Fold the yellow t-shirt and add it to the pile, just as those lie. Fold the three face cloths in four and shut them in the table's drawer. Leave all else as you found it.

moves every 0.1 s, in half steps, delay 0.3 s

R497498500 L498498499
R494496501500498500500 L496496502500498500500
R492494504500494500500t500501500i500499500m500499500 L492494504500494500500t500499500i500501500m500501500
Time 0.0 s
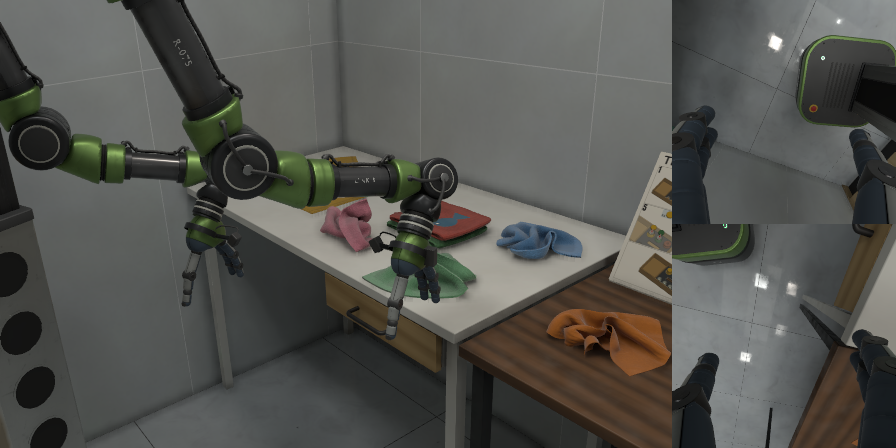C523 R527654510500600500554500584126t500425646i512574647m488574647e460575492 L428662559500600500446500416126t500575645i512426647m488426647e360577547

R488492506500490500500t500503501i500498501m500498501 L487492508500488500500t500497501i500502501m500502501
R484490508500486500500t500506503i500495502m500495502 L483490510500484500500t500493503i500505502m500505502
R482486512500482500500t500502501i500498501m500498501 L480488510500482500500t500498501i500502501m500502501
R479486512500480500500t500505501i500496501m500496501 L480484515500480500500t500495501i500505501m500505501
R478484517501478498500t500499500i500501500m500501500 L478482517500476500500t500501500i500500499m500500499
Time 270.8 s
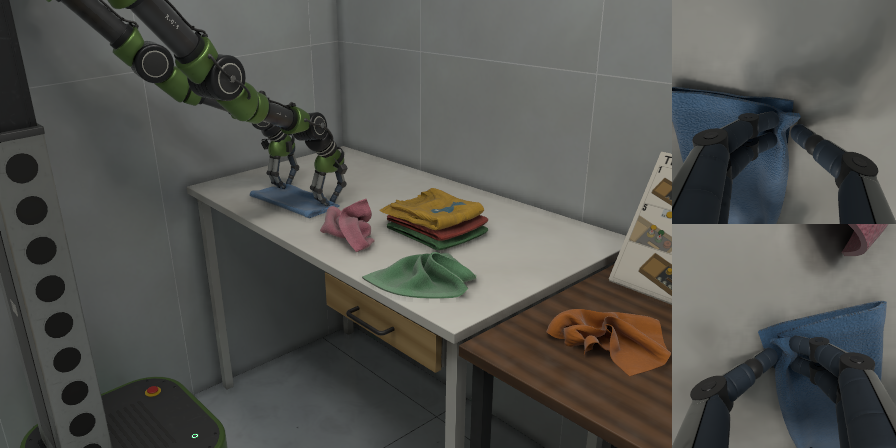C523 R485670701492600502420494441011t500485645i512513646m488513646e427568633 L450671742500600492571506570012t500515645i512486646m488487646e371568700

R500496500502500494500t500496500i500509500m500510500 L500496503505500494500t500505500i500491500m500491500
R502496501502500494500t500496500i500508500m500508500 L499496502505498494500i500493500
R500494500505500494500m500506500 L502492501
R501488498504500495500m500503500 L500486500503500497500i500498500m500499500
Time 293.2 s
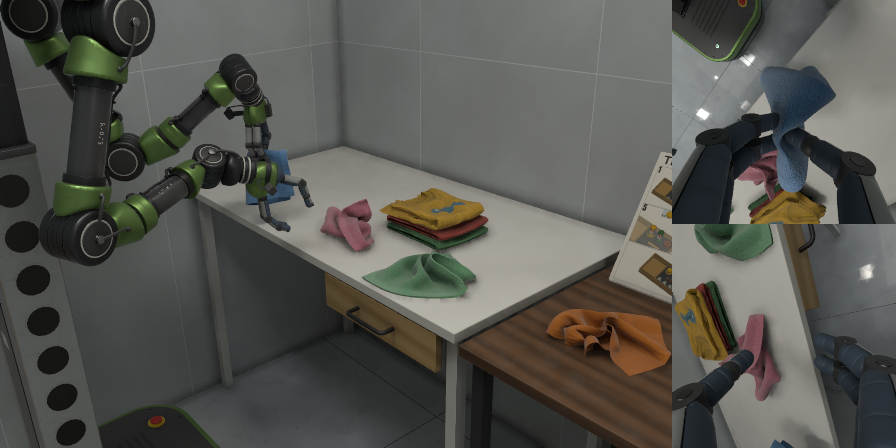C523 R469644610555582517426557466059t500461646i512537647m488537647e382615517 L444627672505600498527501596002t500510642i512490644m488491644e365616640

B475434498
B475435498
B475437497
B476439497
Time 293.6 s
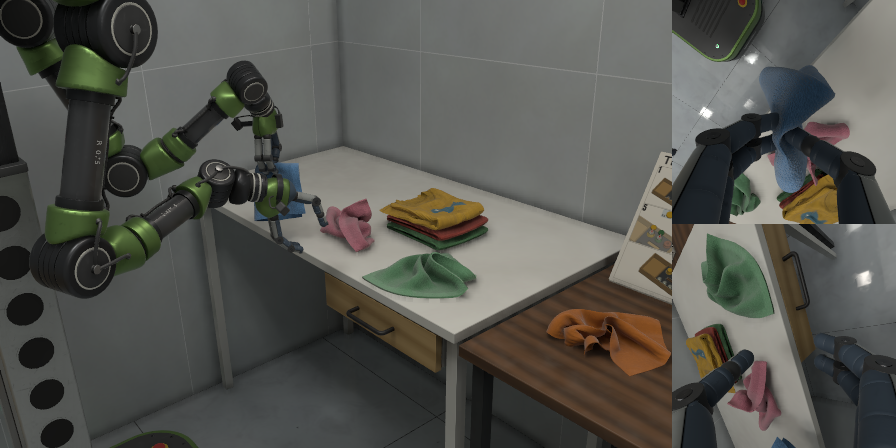C523 R480644576555582517425557467059t500461646i512537647m488537647e391615488 L455627639505600498528500596002t500510642i512490644m488491644e375616611

B477442498
B479446499
B481451499
B483456498
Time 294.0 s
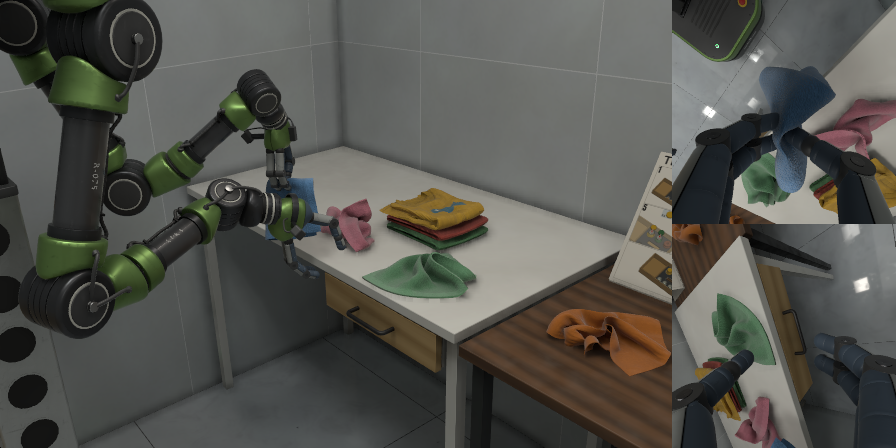C523 R489645546555582516425557467059t500461646i512537647m488537647e399615459 L465627609505600498528500596002t500510642i512490644m488491644e384616582

B485462498
B488468499
B490474499
B492481499
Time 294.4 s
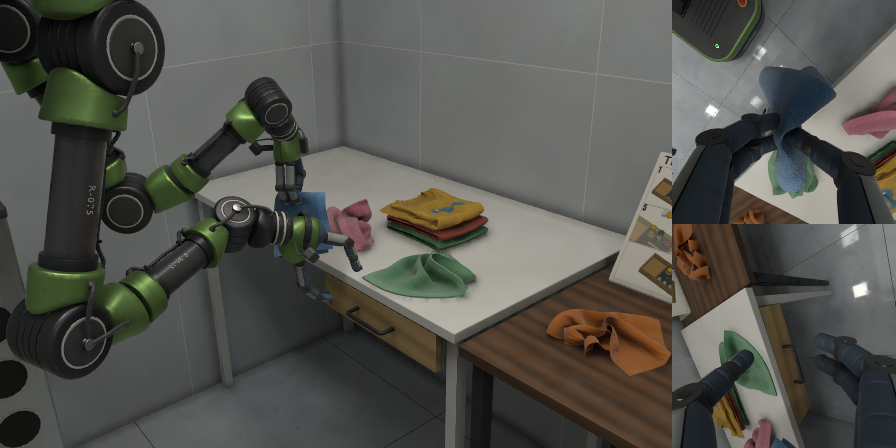C523 R496645523555582516425557468059t500461646i512537647m488537647e406615436 L473627585505600498529500596002t500510642i512490644m488491644e392616559

B495489500
B499496500
hold
hold
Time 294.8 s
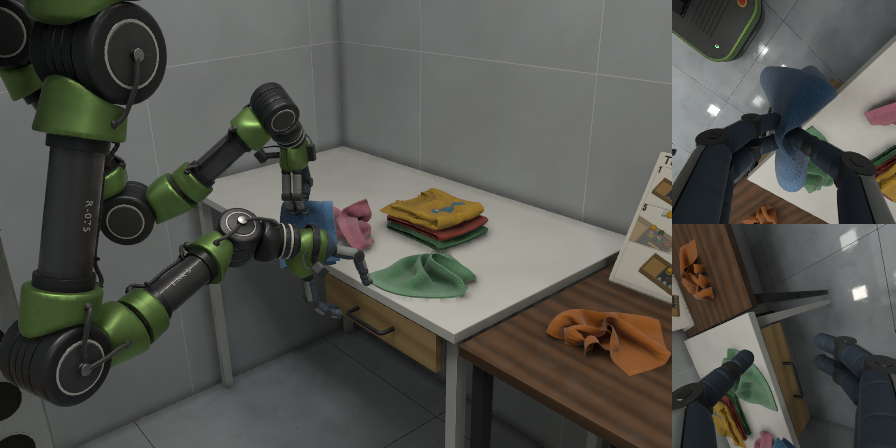C523 R500645510555582516425557468059t500461646i512537647m488537647e410615424 L477627573505600498529500596002t500510642i512490644m488491644e395616547

hold
hold
hold
hold
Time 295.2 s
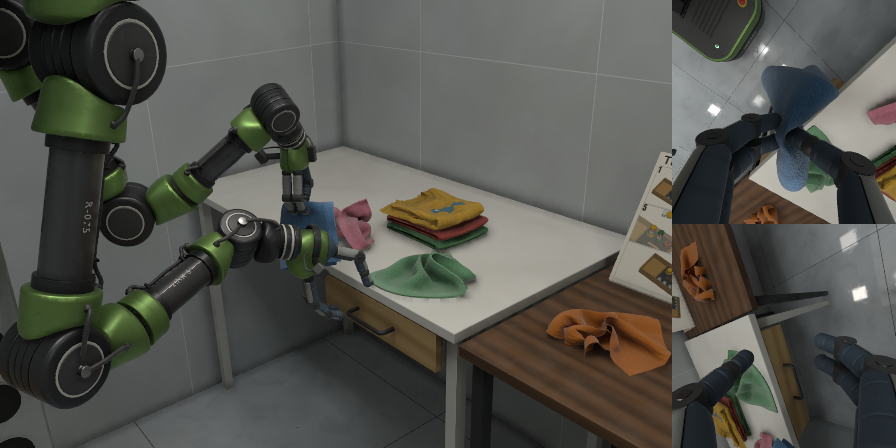C523 R500644510556582516425557468059t500461646i512537647m488537647e410615423 L477627573505600498529501596002t500509642i512490644m488491644e396616546

hold
hold
hold
hold
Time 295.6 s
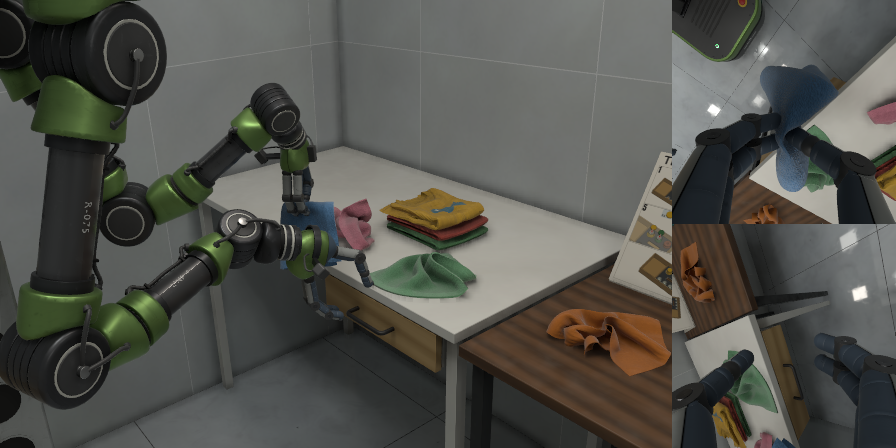C523 R500644510556582516425557468059t500461646i512537647m488537647e410615423 L477627572505600498529500596002t500510642i512490644m488491644e396616546

hold
hold
hold
hold
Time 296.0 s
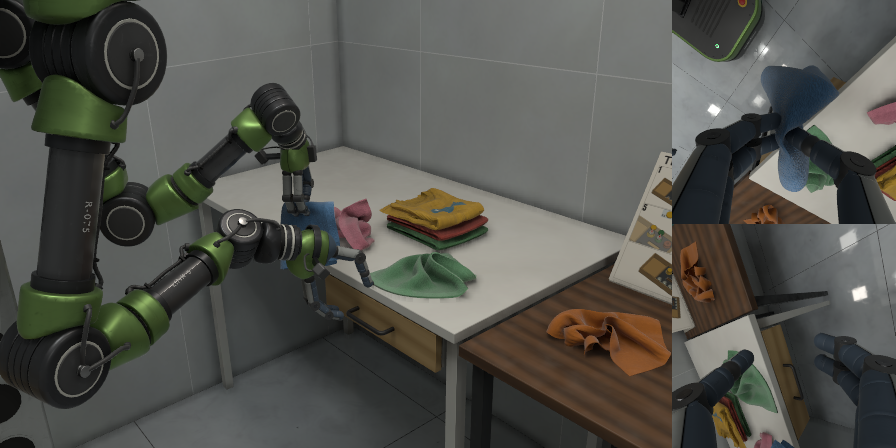C523 R500644510556582516425557468059t500461646i512537647m488537647e410615423 L477627572505600498529500596002t500509642i512490644m488491644e396616546

hold
hold
hold
hold
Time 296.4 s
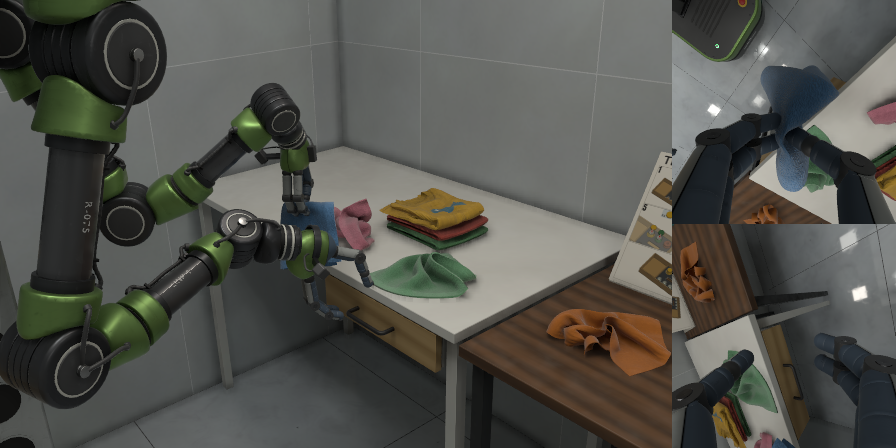C523 R500644510556582516425557468059t500461646i512537647m488537647e410615423 L477627572505600498529500596002t500509642i512490644m488491644e396616546

hold
hold
hold
hold
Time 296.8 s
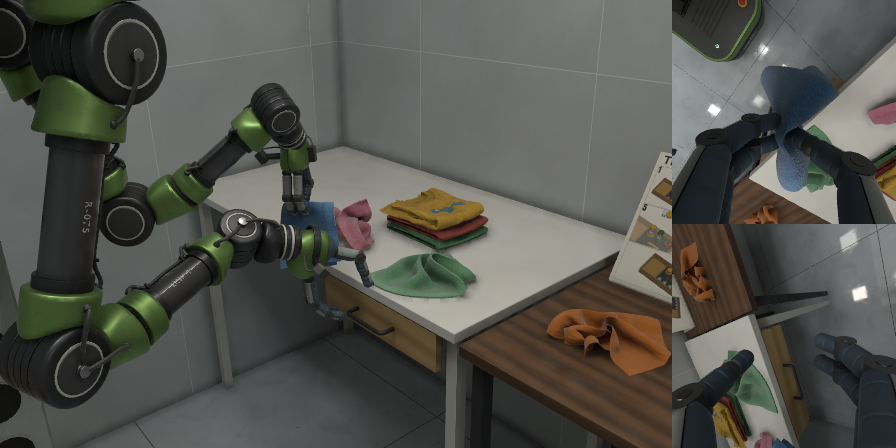C523 R500644510556582516425557468059t500461646i512537647m488537647e410615423 L477627572505600498529500596002t500509642i512490644m488491644e396616546

hold
R494506505501500498500 L495498504
R489514511502498497500t500501500i500499500m500499500 L490500507
R483522519504496495500 L484500511
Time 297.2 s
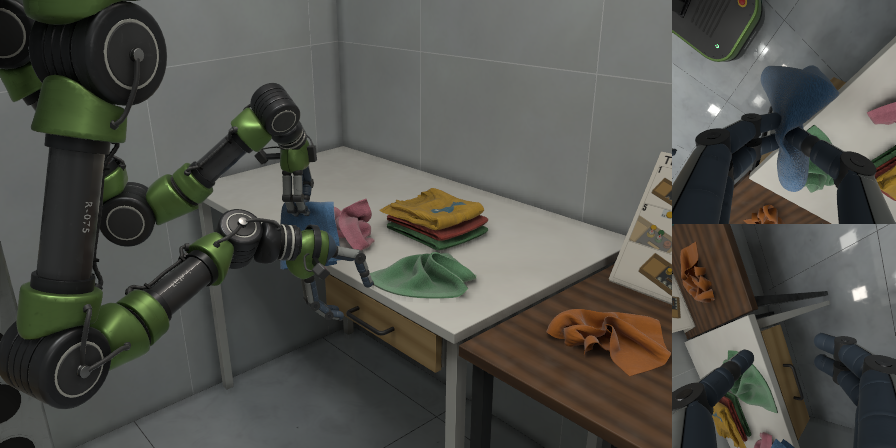C523 R500644510556582516425557468059t500461646i512537647m488537647e410615423 L477627572505600498529500596002t500509642i512490644m488491644e396616546

R478528526505496494500 L481500515
R476536532506496492500t500504499i500497499m500497500 L478500518
R473540538507494491500t500503500 L473502522
R471546544509494489500t500506499i500495499m500496499 L470502525
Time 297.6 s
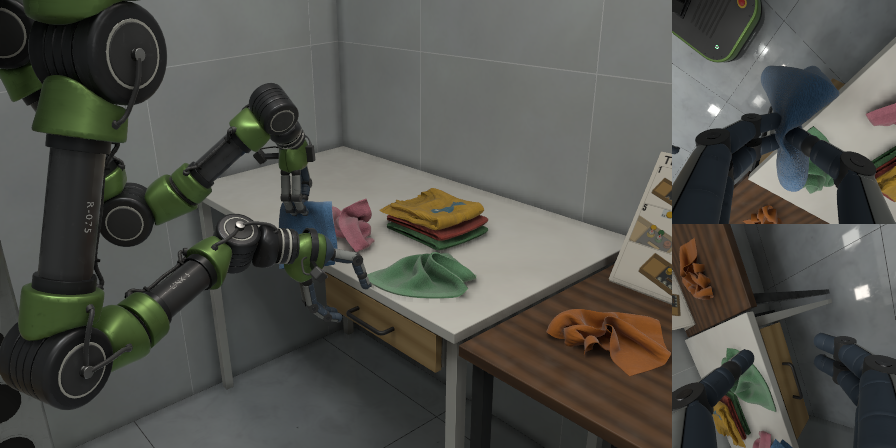C523 R499647512557581517426559468058t500462646i512537647m488537647e411615422 L476627573505600498529500596002t500509642i512490644m488491644e395616546

R471552548510492487500t500502500i500498500m500497500 L467502530500498500500
R474554550511492489500t500505499i500497500m500496500 L464502530
R475554552511492489500t500501501m500498501 L464504530
R478552551511492489500t500504500i500497500m500498500 L464504530
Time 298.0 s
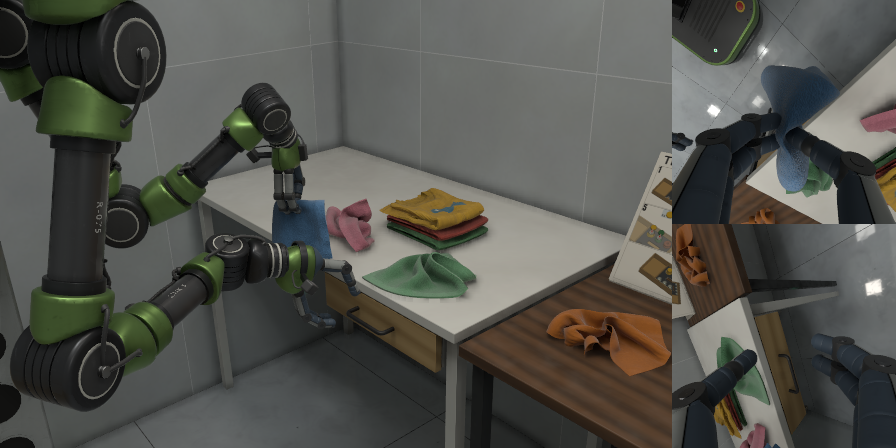C523 R495653517560577522430564468053t500465645i512535646m488535647e416615421 L472627577505600498529500596002t500509642i512490644m488491644e392617547

R481550551510492487500t500501500m500498500 L464502530
R485550549510492487500t500504499i500497500m500496499 L464502530
R486548547510492487500t500501500m500497500 L466502532
R489548547510492487500t500504500i500497500m500497500 L464502530502498501500
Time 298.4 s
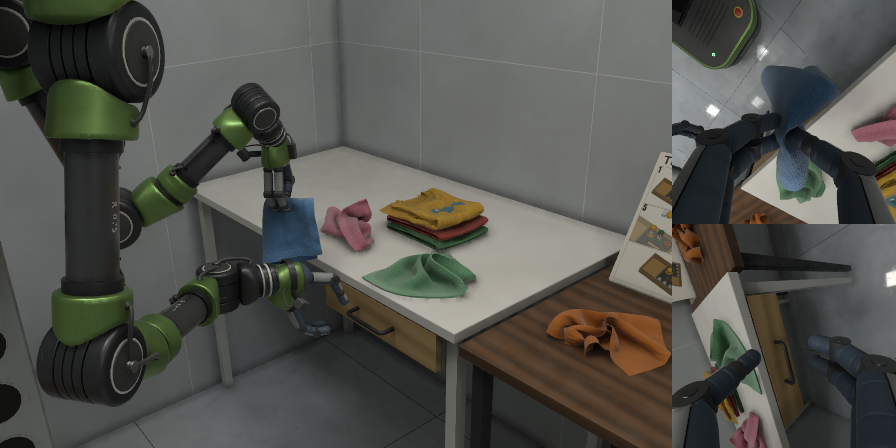C523 R491663527565571529436571470046t500468645i512532646m488531647e422617425 L466628582505600498528501596002t500510642i512490644m488491644e387618548

R491546548510492487500t500500501 L465502529
R495544549509494489500t500503500i500497500m500497500 L464502530
R500542553509494489500t500500501i500499500m500499500 L464502530
R508540559509494489500t500503499i500498500m500498500 L464504530
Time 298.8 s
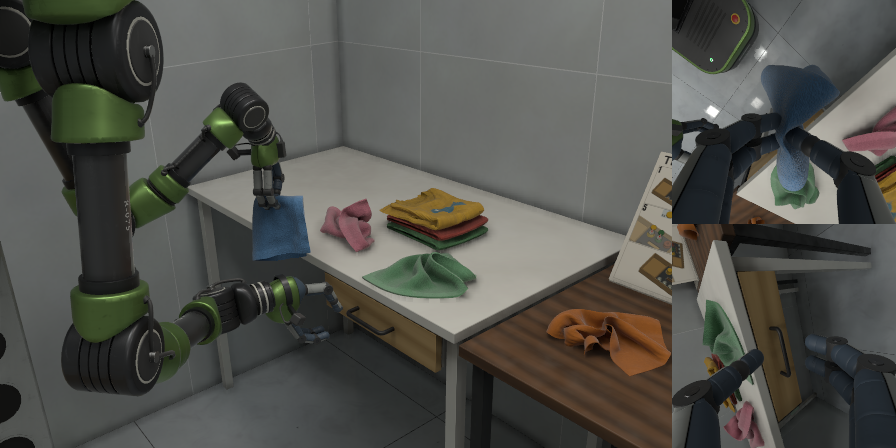C523 R488673537569562538445579471039t500472645i512529646m488528646e425620432 L459629589505600498528500596002t500510642i512490644m488491644e383619548

R515540562510492487500t500501500i500501500m500501500 L467502530
R524538564510492487500t500501500i500499500m500499500 L467502530
R529536560507494488500t500499500i500501500m500501500 L464502530
R534532551506496489500t500503500i500498500m500498500 L466502527501498498500
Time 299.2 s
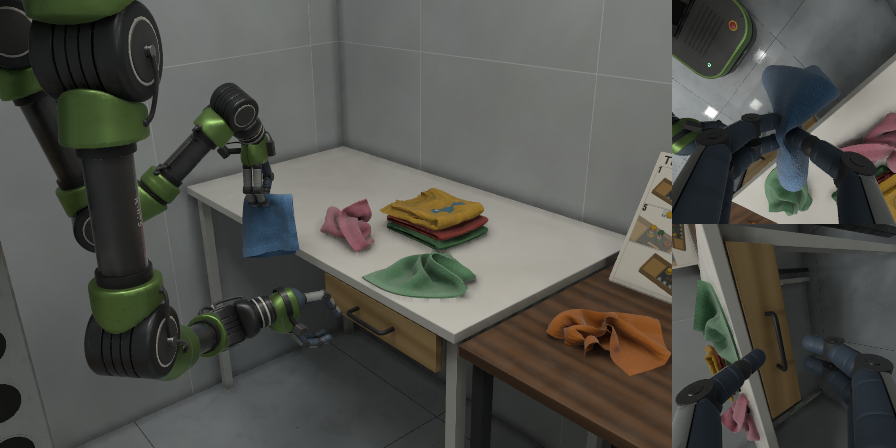C523 R488681547572554544452584474036t500473645i512526646m488526646e428622445 L453629594505600498527500596002t500510642i512490644m488491644e379620549

R534530541506496492500t500499500i500499500m500499500 L472502524
R535524530t500499500 L474500520
R532520524501498498500t500499500 L478500516
R528514516 L483500512
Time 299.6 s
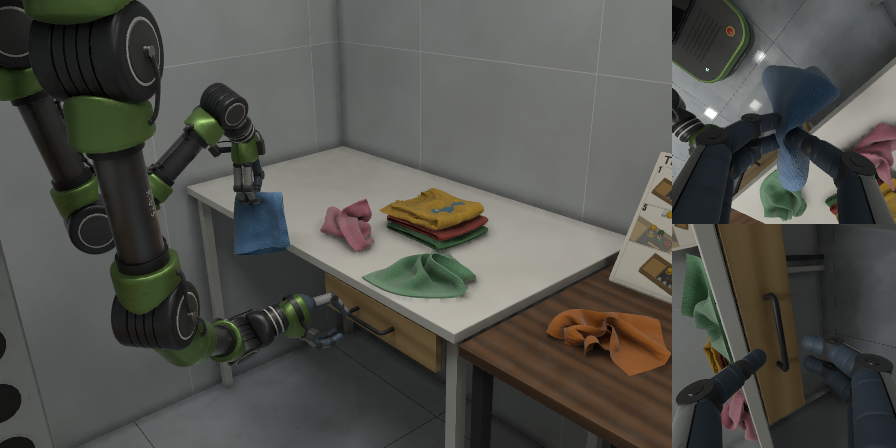C523 R494687558574546549460589477034t500474645i512526646m488526646e431622462 L447630600505600498527500596002t500510642i512490644m488491644e376621549

R521510511 L487500510
hold
R504502501
hold
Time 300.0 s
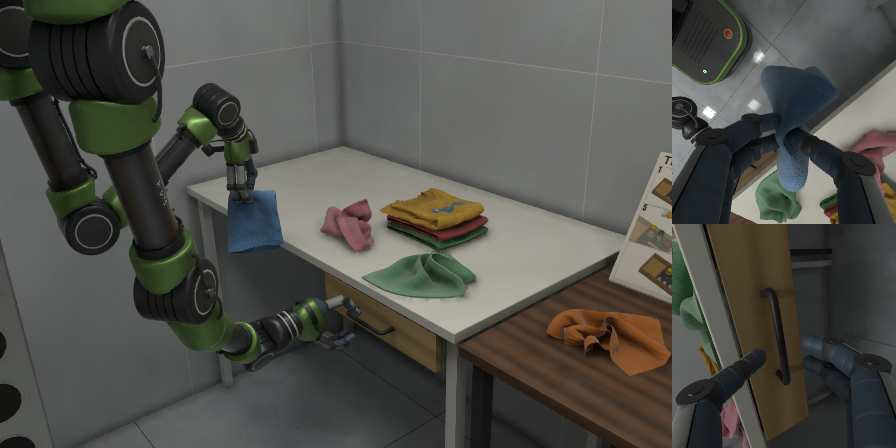C523 R500691564574543551463590478034t500474645i512525646m488525646e435619475 L443630604505600499526500597002t500510642i512490644m488491644e374621548

hold
R498498499
hold
hold
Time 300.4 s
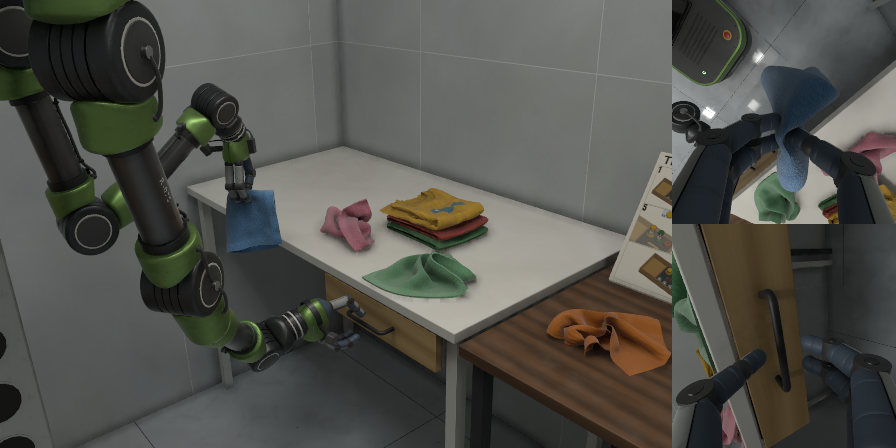C523 R501692565574543551463590478034t500474645i512525646m488525646e437619478 L442630605505600499526500597002t500510642i512490644m488491644e374621548

L500498497
R501500498 L501498496
hold
hold
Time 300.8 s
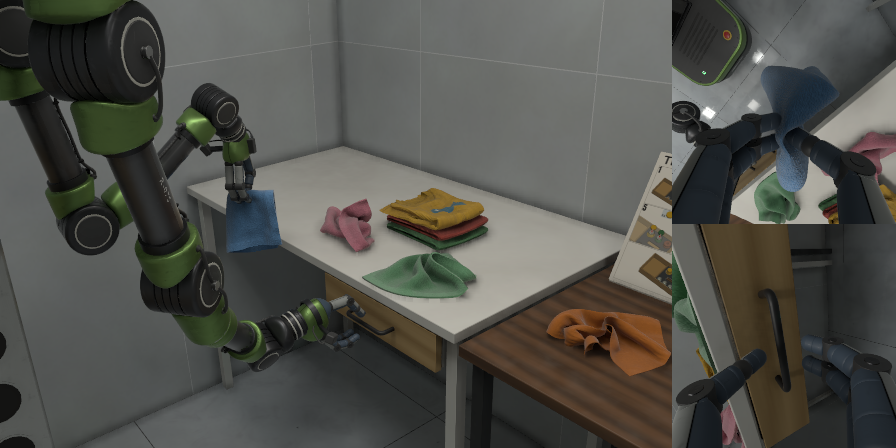C523 R501692565574544551463590478034t500474645i512525646m488525646e437619478 L442630605505600499526500597002t500510642i512490644m488491644e374621548

R500498497
hold
hold
R498498499
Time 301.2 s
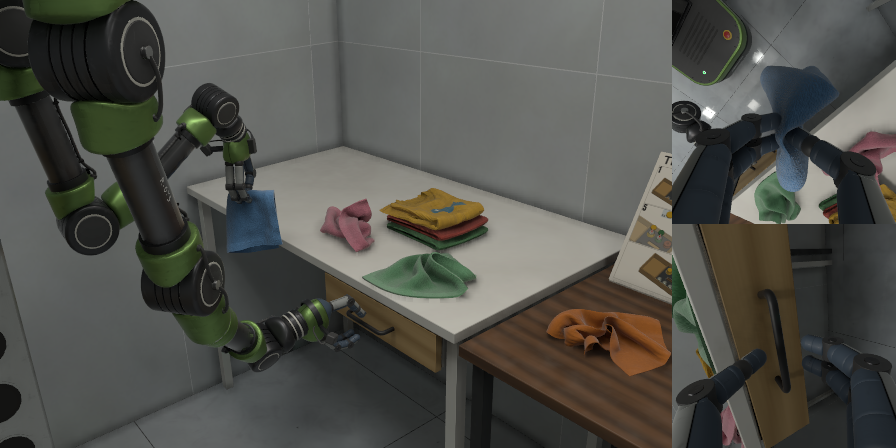C523 R501692565574544551463590478034t500474645i512525646m488525646e437618479 L442630604505600499526500597002t500510642i512490644m488491644e374621548

hold
hold
hold
hold
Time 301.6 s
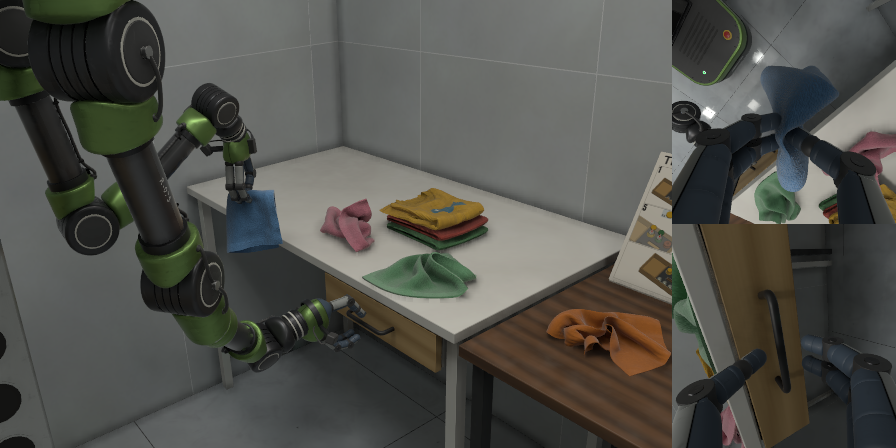C523 R501692564574544551463590478034t500474645i512525646m488525646e437619478 L442630604505600499526500597002t500510642i512490644m488491644e374621548

hold
hold
R504500501499500502500
R508502503498500503500t500502500i500499500m500499500
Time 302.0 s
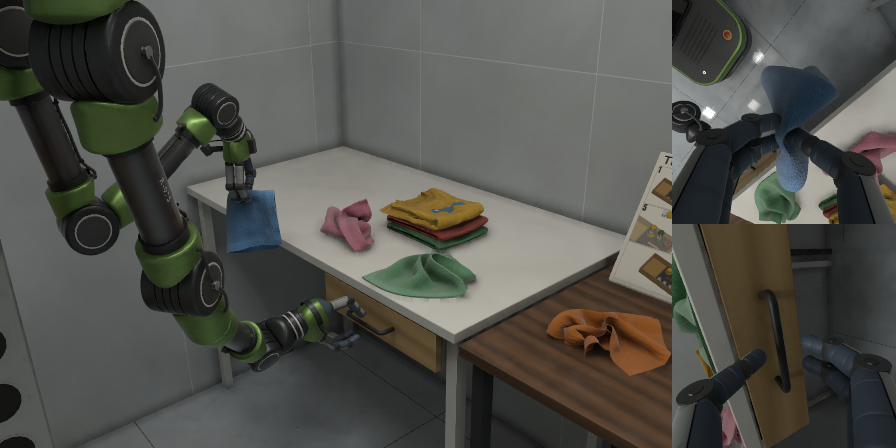C523 R501692564574544551463590478034t500474645i512525646m488525646e437618478 L442630604505600499526500597002t500510642i512490644m488491644e374621548

R512504507496500505500t500508498i500495499m500495499
R515508509495498506500t500501500i500499500m500499500
R517510511494498508500t500505498i500496499m500496499
R517508511494498508500t500498501i500499501m500500501
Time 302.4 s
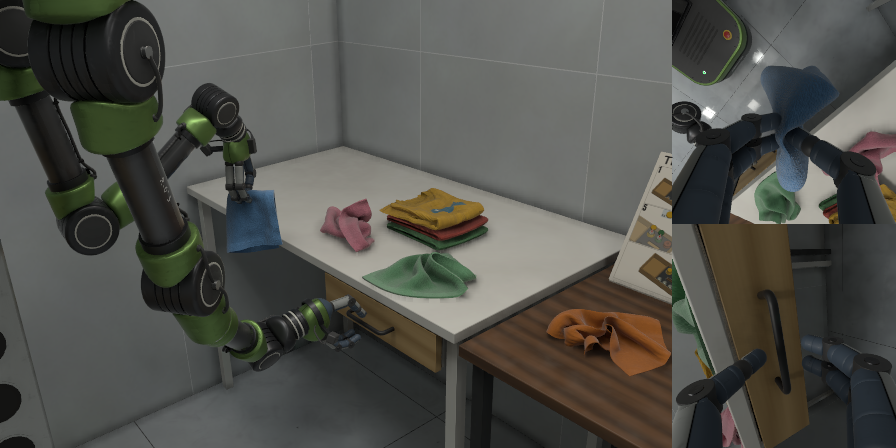C523 R502693565574544551462590477034t500474645i512525646m488525646e437618479 L442630604505600499526500597002t500510642i512490644m488491644e374621548

R515506509495498506500t500502500i500499500m500499500
R512504507496498505500t500506499i500496499m500496499
R506504505t500499501i500500501m500500501
R502502501497500500500i500501501m500501501
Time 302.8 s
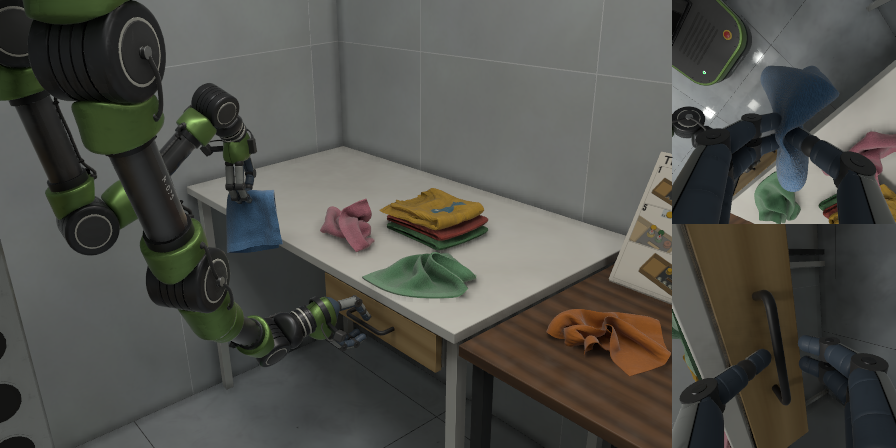C523 R505694567572549550459587474026t500479644i512522646m488522646e439618480 L442630604505600499526500597002t500510642i512490644m488491644e374621548

hold
Rt500501500i500498500m500498500
Rt500504499i500497499m500497499
Rt500502500i500498500m500498500
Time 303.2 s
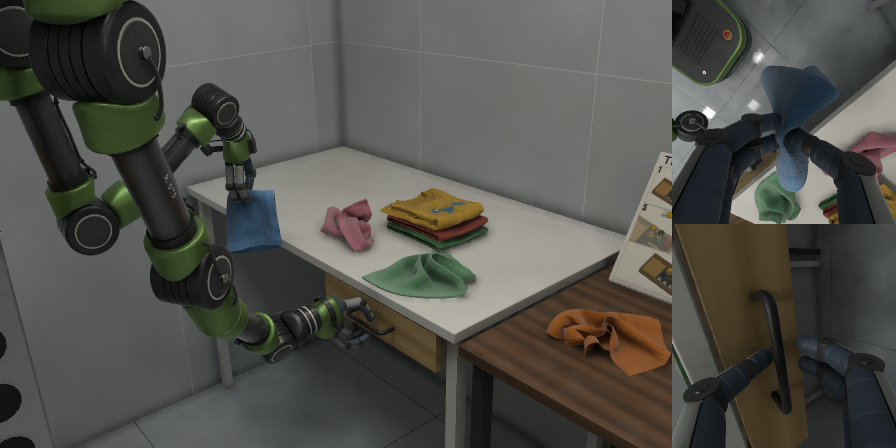C523 R507696568570552549457585471025t500479645i512521646m488521647e440617482 L442630604505600499526500597002t500510642i512490644m488491644e374621548

Rt500505499i500496499m500496499
Rt500502500i500498500m500498500
Rt500503499i500498499m500497499
Rt500510496i500492497m500492497
Rt500501500i500499500m500499500
Rt500506498i500495499m500495499
Rt500511496i500492498m500492498
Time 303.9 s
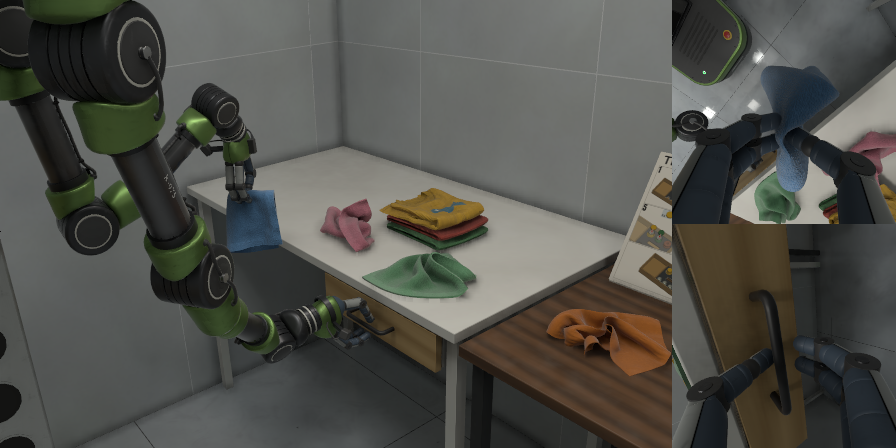C523 R507696568570552549457585471017t500483645i512517646m488517646e440617482 L442630604505600499526500597002t500510642i512490644m488491644e374621548

Rt500510496i500492498
Rt500514493i500491496m500490496
Rt500512494m500494497
R496500495t500511496i500495499m500495499
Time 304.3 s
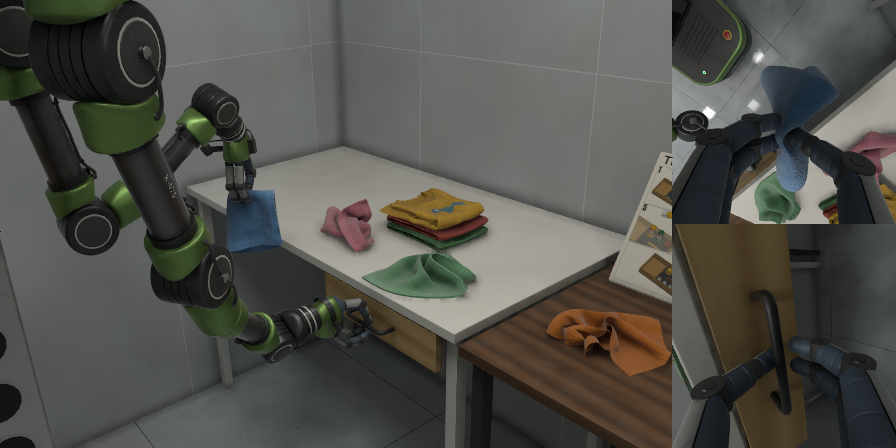C523 R507696568570552549457585471006t500489643i512512644m488511644e440617482 L442630604505600499526500597002t500510642i512490644m488491644e374621548

Ri500497500m500497500
Rt500513494i500493498m500494498
Rt500514493i500493497m500493497
Rt500516492i500491496m500491496
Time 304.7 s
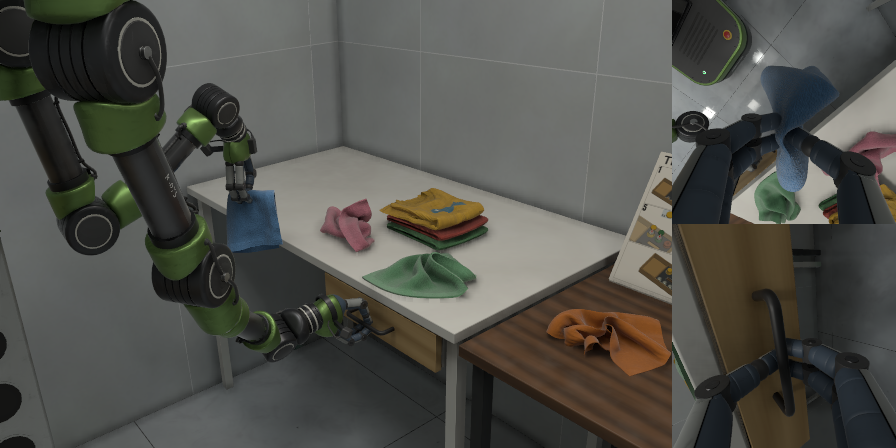C523 R507695569570552549457585471000t500493641i512505642m488504642e440617482 L443630604505600499526500597002t500510642i512490644m488491644e374621548

Ri500491496m500491496
Rt500515492i500491496m500491496
Rt500515492i500491496
Rm500491496
Ri500491496
hold
Rt500516492
Ri500491496
Rm500491496
Rt500516491i500490496m500490496
R492502491i500490495m500490495
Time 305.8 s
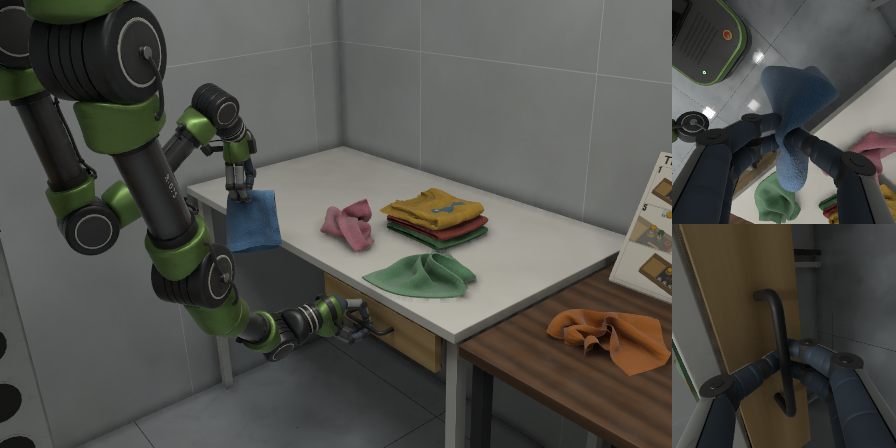C523 R507695569570552549457586471000t500496642i512503643m488502643e440617482 L442630604505600499526500597002t500510642i512490644m488491644e374621548

R487502487t500517491
R482502484i500490495m500490495
R477502480
R474502478t500517490i500489495
R471502475m500489495
R470502474
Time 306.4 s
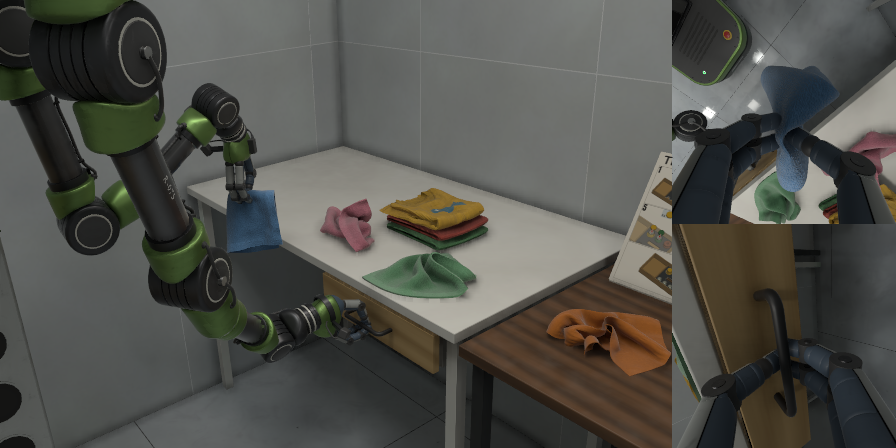C523 R506695568570552549457585471000t500496643i512503643m488502643e439618480 L442630604505600499526500597002t500510642i512490644m488491644e374621548

R468502473
R466502472t500518490
R466502472
R466502472
